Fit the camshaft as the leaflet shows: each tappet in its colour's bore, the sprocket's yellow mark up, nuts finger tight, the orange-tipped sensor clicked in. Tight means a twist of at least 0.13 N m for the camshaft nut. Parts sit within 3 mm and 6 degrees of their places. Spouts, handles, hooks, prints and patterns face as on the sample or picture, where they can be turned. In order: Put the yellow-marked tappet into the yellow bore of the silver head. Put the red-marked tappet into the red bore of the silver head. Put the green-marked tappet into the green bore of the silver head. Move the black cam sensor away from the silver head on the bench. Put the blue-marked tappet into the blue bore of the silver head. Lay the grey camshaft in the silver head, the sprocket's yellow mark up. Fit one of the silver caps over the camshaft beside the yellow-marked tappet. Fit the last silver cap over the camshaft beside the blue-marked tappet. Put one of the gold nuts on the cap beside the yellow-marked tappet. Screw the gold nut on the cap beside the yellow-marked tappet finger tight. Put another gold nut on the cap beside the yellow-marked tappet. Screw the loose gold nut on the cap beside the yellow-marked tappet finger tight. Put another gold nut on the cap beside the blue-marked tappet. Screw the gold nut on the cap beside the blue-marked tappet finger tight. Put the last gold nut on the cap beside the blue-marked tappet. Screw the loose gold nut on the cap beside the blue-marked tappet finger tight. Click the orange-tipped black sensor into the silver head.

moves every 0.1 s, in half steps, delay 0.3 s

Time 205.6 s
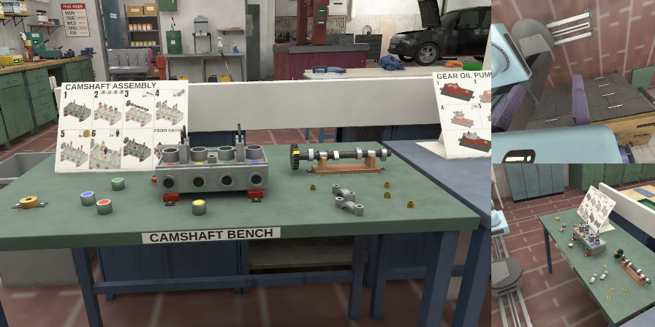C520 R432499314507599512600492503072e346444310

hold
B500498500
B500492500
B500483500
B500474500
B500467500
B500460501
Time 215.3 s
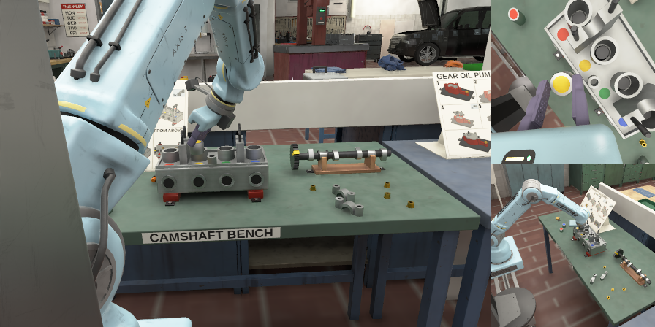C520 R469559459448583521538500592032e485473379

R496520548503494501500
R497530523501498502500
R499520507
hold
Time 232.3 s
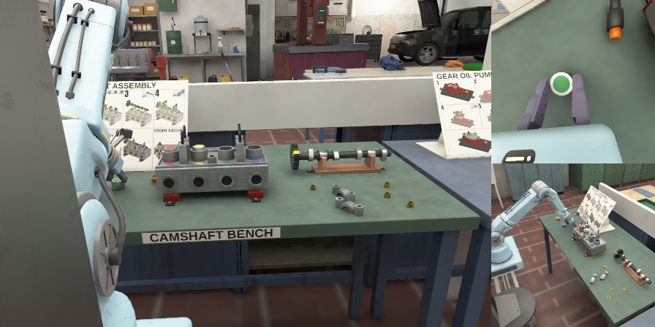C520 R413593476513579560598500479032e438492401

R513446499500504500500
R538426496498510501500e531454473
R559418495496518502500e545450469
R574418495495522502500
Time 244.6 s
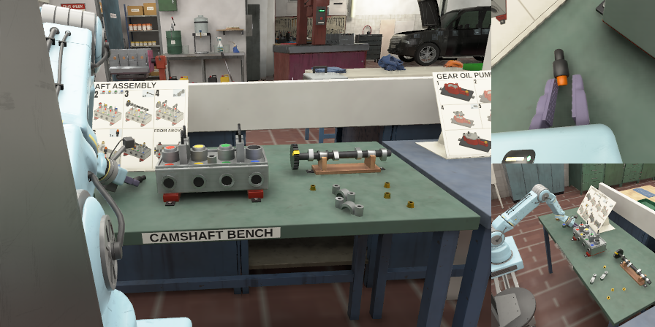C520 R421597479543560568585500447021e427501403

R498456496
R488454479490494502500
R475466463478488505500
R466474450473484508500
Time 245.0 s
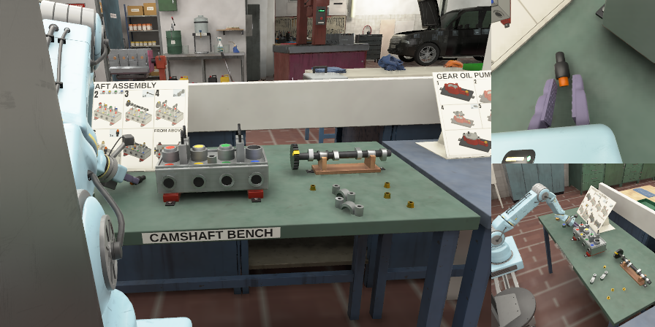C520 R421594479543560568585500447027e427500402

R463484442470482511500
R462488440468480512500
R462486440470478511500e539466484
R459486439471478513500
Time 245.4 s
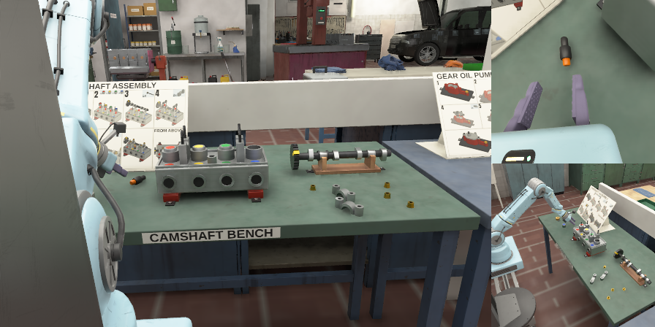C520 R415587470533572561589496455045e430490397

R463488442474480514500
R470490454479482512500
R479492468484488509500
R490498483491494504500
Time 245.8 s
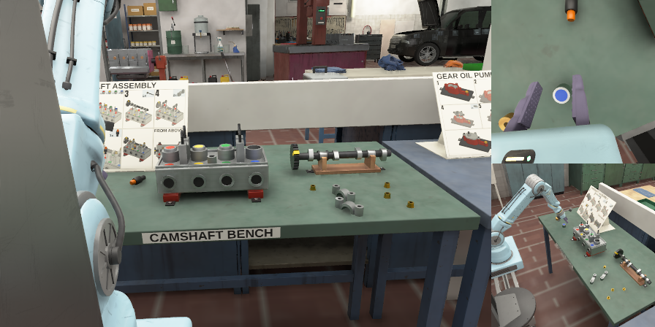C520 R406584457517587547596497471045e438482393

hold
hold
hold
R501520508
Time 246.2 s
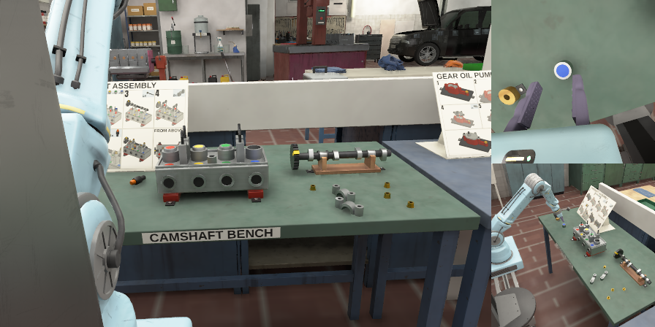C520 R402582451509591540598500479045e442479392

R502538514
R500542513
R499534507
R497528503
R496524502
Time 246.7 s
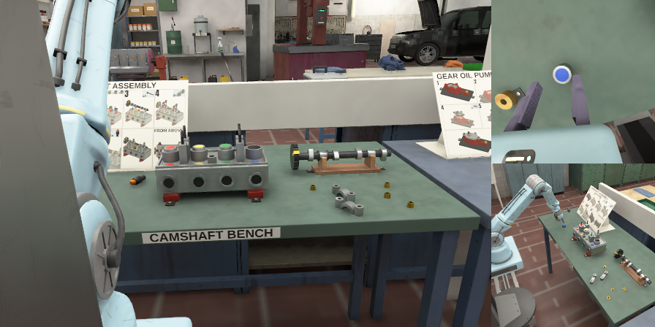C520 R403586453509591540598500478045e442482394

R497514499
hold
hold
hold
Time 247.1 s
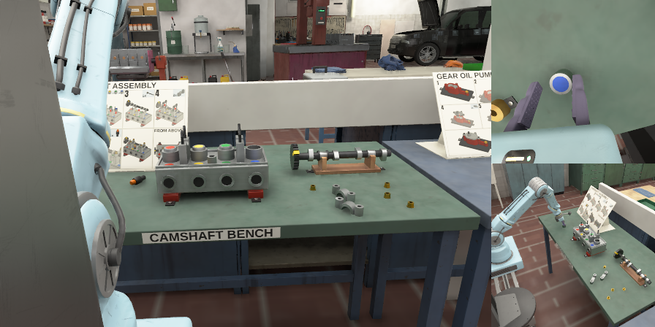C520 R402593454509591540598500479045e440486397

R498500501500500500479
hold
hold
hold
hold
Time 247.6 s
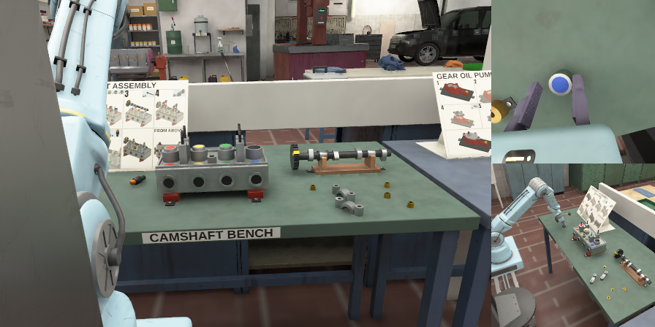C520 R402594454509591540598500479045e439487397

hold
R498498501
R500492500500500500490
R504472500501502502500
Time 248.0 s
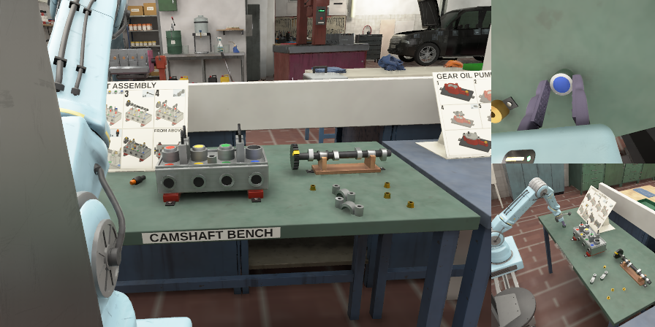C520 R402594454509591540598500479032e439487397

R512450501501510506500
R529442506498536521500e548470480
R550444513499564536500e563470480
R564446515499578542500e567472478
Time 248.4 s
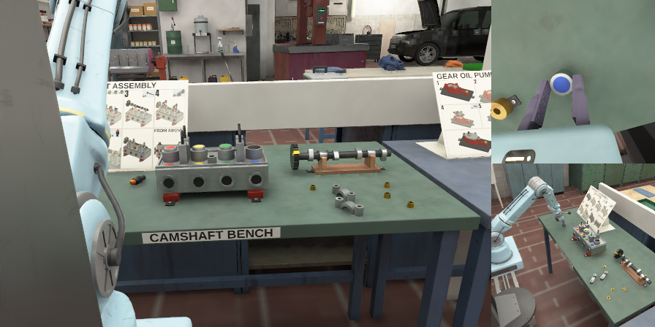C520 R403589454509591540597501477032e440485396

R564446515499580540500
R565448517497582541500
R565450517494582540500
R564448515493580538500
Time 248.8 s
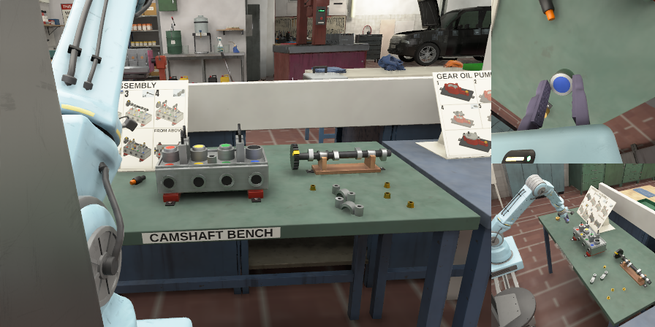C520 R413577457503593537573523435032e452478391

R564448515492580536500
R564448515491580537500
R565448517488580536500
R567446518487580534500e542492481
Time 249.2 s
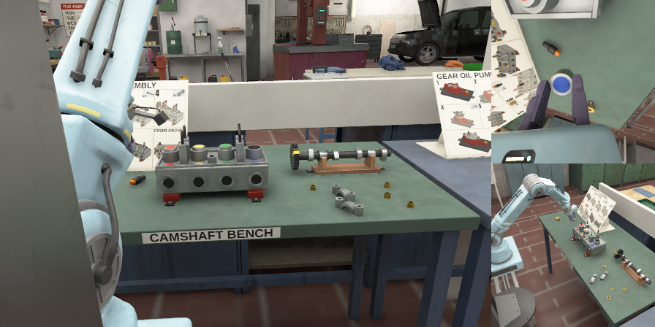C520 R428566460497594533512533406032e464473386

R569444517487580534500
R567450516486578533500
R559458515484580532500
R550470513481580531500
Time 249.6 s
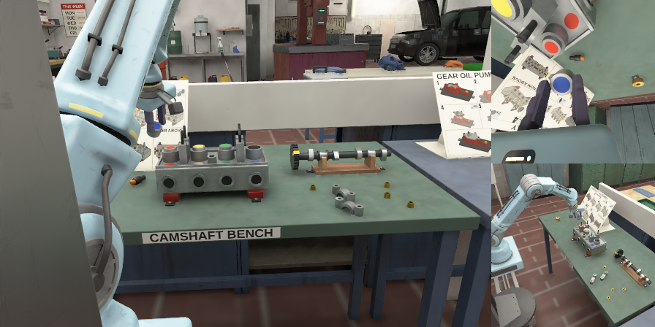C520 R442554464490595528447519417032e473471381

R547480512480580529500
R559486515480582529500
R572490518478580530500
R574494519476580529500
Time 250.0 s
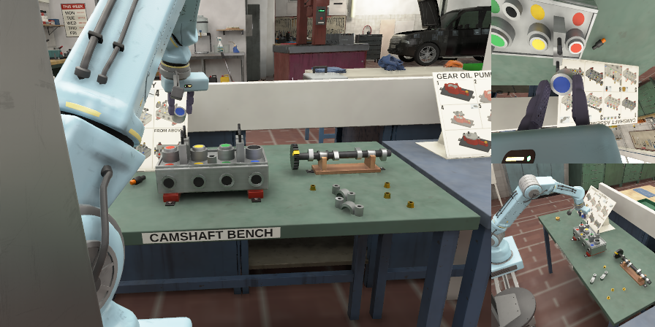C520 R455546467483596524407493463032e478470378

R569494517475582527500e523526516
R569492517474582525500
R574494519472580526500
R570496519470580525500
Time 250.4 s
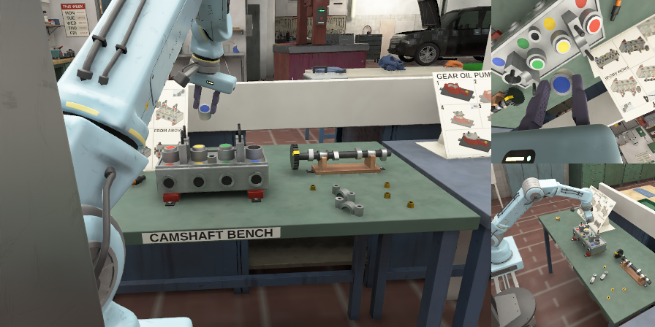C520 R470544470476595520408471527032e481473380

R565496517469580523500
R557498514469580523500
R554508513468578521500
R552526509467574519500
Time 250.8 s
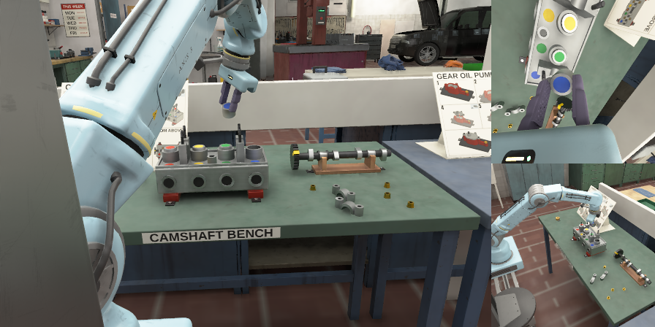C520 R485542474470594516449470580032e485480386

R549548506469568519500
R541568508475552513500
R533580509482536508500
R518570510491520504500
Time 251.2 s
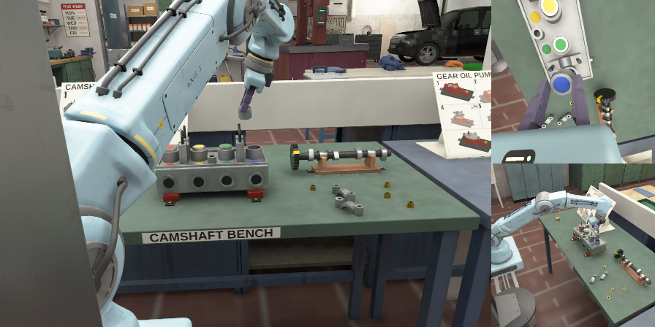C520 R497546476464592512506489599032e488490392

R507548506
R501522502
hold
R500500500
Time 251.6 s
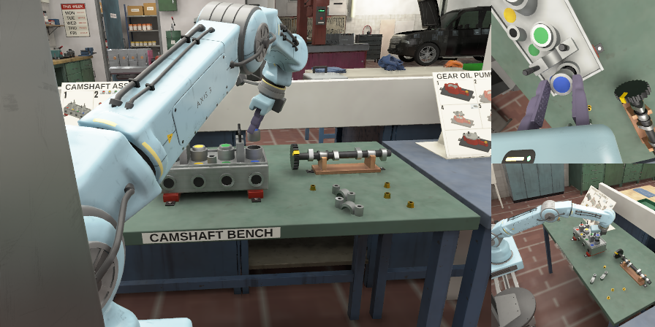C520 R503561478461592511530501595032e492502397

hold
hold
R500504500501500502500
R500508500
R499512498
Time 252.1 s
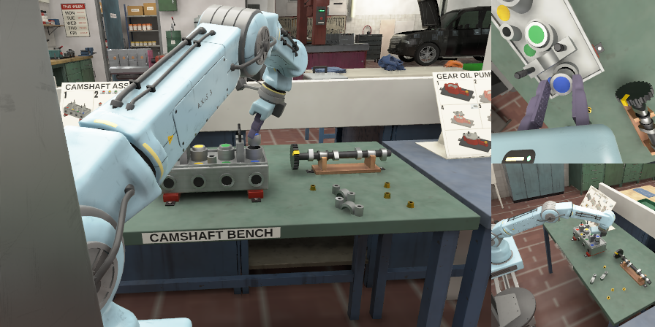C520 R503563478461592511530501595032e493503398

R497510499
R500510500
R500512500
R500512500
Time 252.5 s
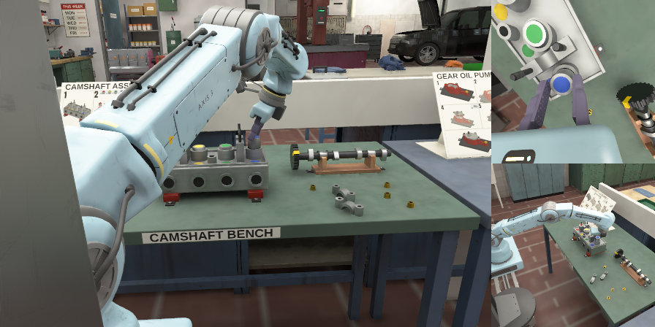C520 R503565478461591511530501595032e493503398

R500510500
R500510500
R500510500
R500510500
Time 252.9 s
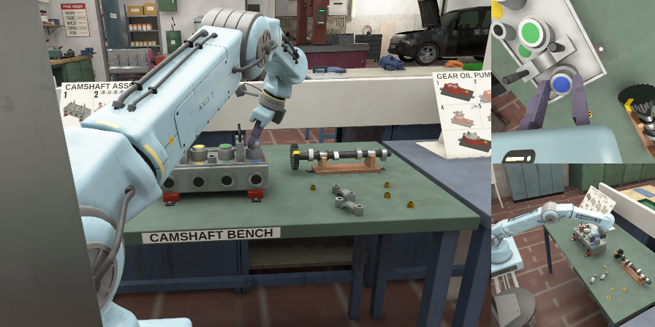C520 R503568478461591511530501595032e493504398

R500508500
hold
hold
R501500502500500500510
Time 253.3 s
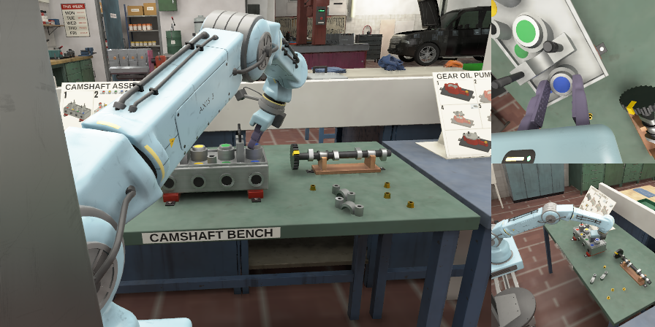C520 R503570478461591511530501595032e493505398

R502500504
hold
hold
hold
hold
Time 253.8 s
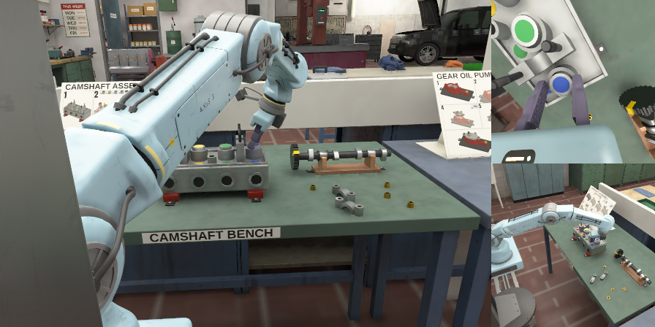C520 R503570479461591511530501595041e493505399

hold
R500476500500500500494
R500450500502500499500
R501436493505494498500
R506440489511482495500
R515464500522460486500e512480483
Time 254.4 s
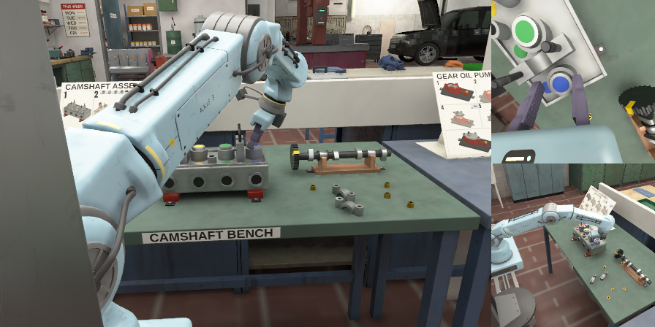C520 R503568479461591511530501595042e493505398

R524494513534440478500e517496490
R531512521538432472500
R532516518537432470500
R531518515534430469500
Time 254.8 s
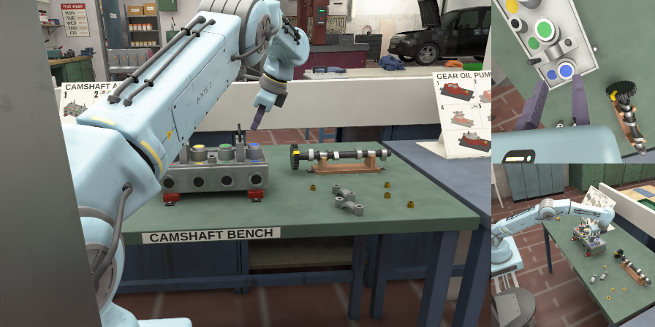C520 R504557477463592514520494598036e494499395

R532520512533430465500
R532518512532428464500
R531516510529428463500
R531518510524430461500
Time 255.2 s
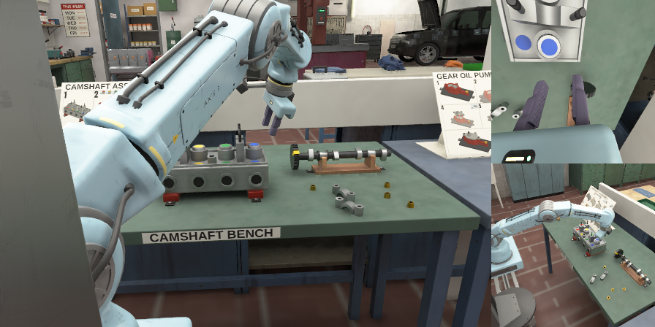C520 R511560482474594524459467585036e497499394

R529518511523430459500
R529518511522432457500
R531518510521432455500
R530516508519432454500
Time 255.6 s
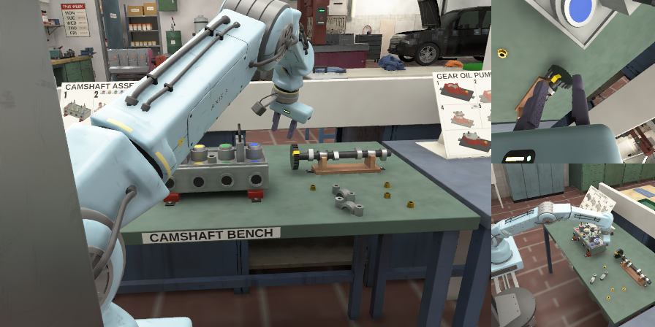C520 R518564484485593533414471542036e501499391

R531516510515432451500e523510487
R531516510513434450500
R531518510512434449500
R531516510509434448500
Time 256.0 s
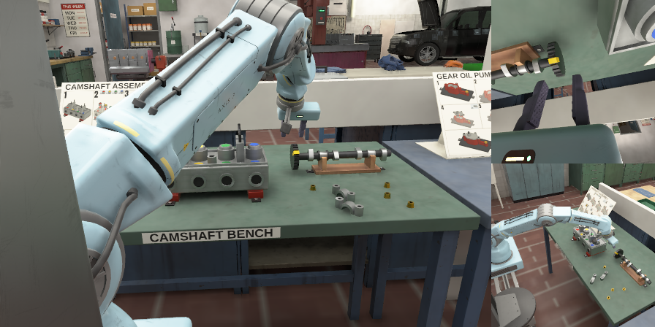C520 R525568486496591542401501488036e505500389

R531518510506436447500
R529518511506438445500
R528516509505438443500
R526516508501440440500
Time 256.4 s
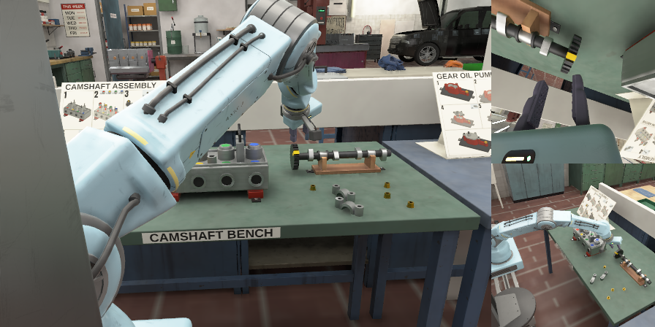C520 R531571489507586550427538444036e509503387

R523522507499446445500
R516532506500466467500
R512540503500488487500
R505526502
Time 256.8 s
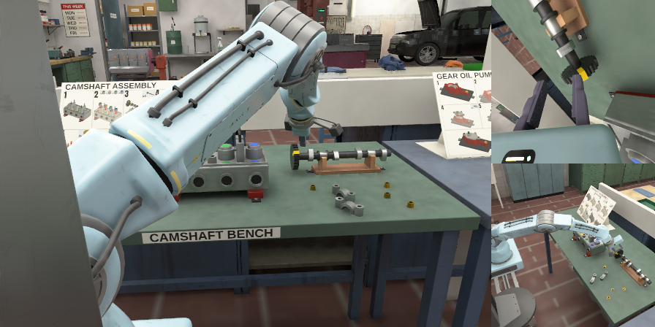C520 R537575490516581557474559424036e511505387

hold
hold
R498518514496500502500
R495536527
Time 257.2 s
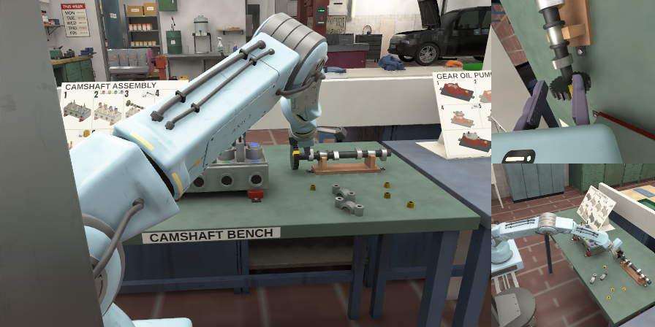C520 R540582492520577561504561421036e512509388

R496538530496500500500
R502526523
R503522521500500500500
R504520518
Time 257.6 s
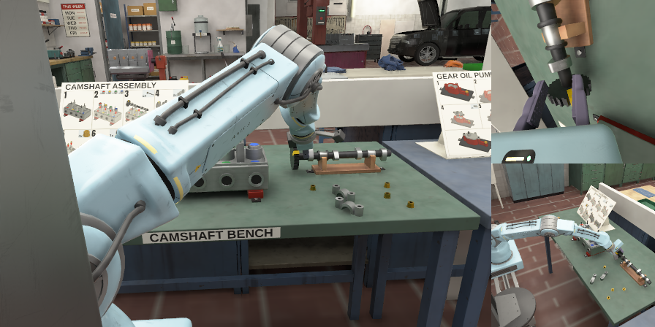C520 R539586494520578559503560420036e512514391

R502510510
hold
R500500500
hold
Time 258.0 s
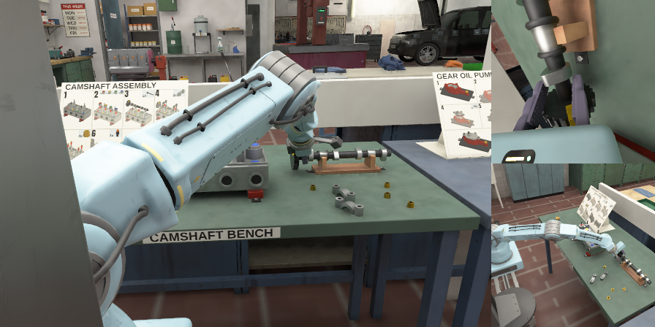C520 R540591499520579558504559419036e510523395

R501500502501500497464
R501498502500506491500
R502498504501512484500
R502498504501510488500
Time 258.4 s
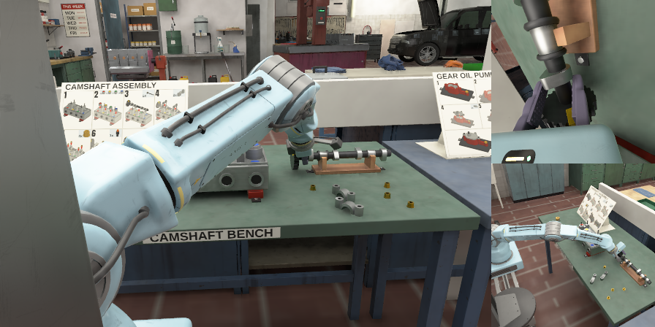C520 R540591500520579559504559419036e510523395

R500500500500504496500
hold
R500498500
R502494499496500500500
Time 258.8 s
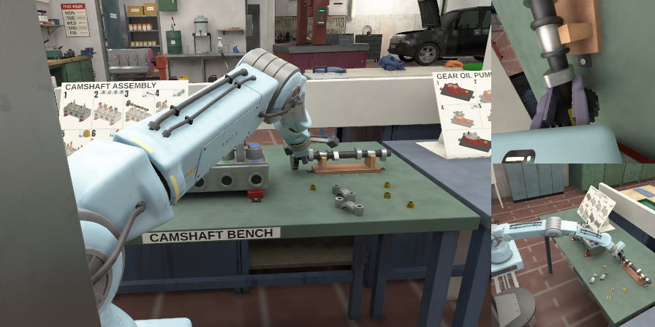C520 R540591500529576558504560420021e505520398

R502490499491500500500
R500480500493500499500
R500472500
R502462499502500499500
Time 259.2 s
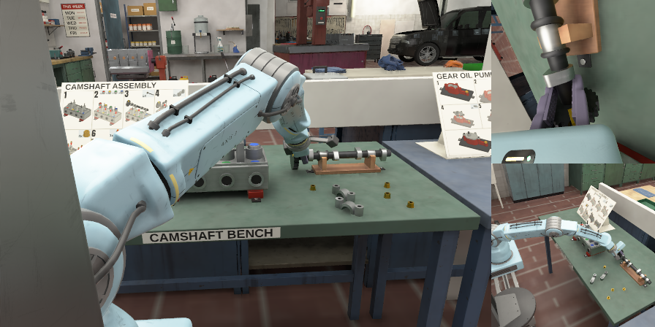C520 R540591500530577557504558419020e505521398

R503456501
R503452503
R502446499
R502456499
